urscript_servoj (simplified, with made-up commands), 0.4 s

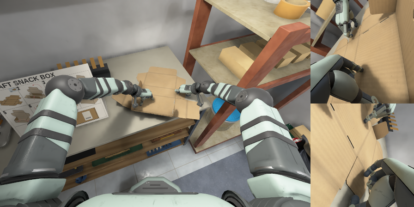R joints 88 18 21 49 -24 -20 -87, 660 -175 1, 35 -3 -94, 32 94 9, 28, tips 12 11 90, 13 67 91, 5 36 63, -9 34 56. L joints 95 10 32 65 -4 -17 -70, 596 46 12, 2 -2 -100, -49 87 -3, 51, tips 12 6 104, 12 -78 107, 5 -37 53, -9 -36 48. Torso joints 748. Base. Head 0 55. Camera 123 -1 671, 57 0 -82, 0 -100 0
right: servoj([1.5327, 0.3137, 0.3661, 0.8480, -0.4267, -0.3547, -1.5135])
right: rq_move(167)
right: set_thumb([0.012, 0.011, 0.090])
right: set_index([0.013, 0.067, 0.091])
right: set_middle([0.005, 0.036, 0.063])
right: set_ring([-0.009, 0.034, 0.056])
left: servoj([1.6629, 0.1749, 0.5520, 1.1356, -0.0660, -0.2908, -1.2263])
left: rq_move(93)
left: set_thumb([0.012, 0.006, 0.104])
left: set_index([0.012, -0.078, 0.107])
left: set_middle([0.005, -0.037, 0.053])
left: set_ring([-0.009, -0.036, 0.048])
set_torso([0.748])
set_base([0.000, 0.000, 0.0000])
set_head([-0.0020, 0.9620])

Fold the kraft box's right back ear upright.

right: servoj([1.4853, 0.3011, 0.4043, 0.7880, -0.4630, -0.3764, -1.5076])
right: rq_move(165)
right: set_thumb([0.014, 0.010, 0.090])
right: set_index([0.013, 0.068, 0.091])
left: servoj([1.6390, 0.1727, 0.5509, 1.1134, -0.0705, -0.2998, -1.2295])
left: rq_move(138)
left: set_thumb([0.013, 0.002, 0.106])
left: set_middle([0.005, -0.037, 0.054])
left: set_ring([-0.009, -0.036, 0.047])
set_torso([0.747])
set_base([0.000, 0.000, -0.0002])
